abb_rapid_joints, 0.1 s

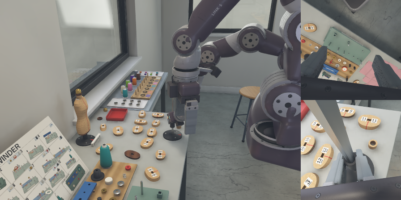R joints -6 68 36 65 -123 44 -11, 563 -270 92, 56 -53 -64, -69 -72 -1, 23. L joints 11 -5 13 134 0 39 28, 295 233 404, 0 0 -100, -63 78 0, 94. Torso joints 882. Base. Camera 54 836 756, 46 -79 -41, -87 -49 -3
T_ROB_R: MoveAbsJ [-5.6,67.7,36.3,64.9,-122.9,43.7,-11.4], vmax, fine, tool0;
T_ROB_R: g_MoveTo 23.2;
T_ROB_L: MoveAbsJ [10.9,-5.3,12.6,133.8,0.4,38.9,27.6], vmax, fine, tool0;
T_ROB_L: g_MoveTo 94.0;
Set_torso [882.4];
Set_base [0.0,0.0,0.0];

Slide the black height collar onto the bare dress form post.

T_ROB_R: MoveAbsJ [-5.4,73.9,35.3,59.8,-123.7,43.6,-10.8], vmax, fine, tool0;
T_ROB_R: g_MoveTo 0.5;
